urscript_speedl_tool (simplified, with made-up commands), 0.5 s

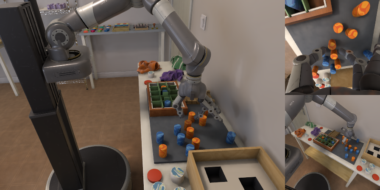R 192 532 672, 0 100 0, 97 0 -23, 40, tips 0 -33 176, 30 124 157, 0 31 179, -30 125 156. Camera 1453, -2 53 85, 100 4 0

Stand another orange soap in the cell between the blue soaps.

speedl(in_tool([0.002, 0.000, 0.063, 0.00, 0.00, 0.00]), a=5)
rq_move(196)
set_thumb([0.000, 0.008, 0.000])
set_index([0.000, 0.000, 0.000])
set_middle([0.000, -0.010, 0.000])
set_ring([0.000, 0.000, 0.000])
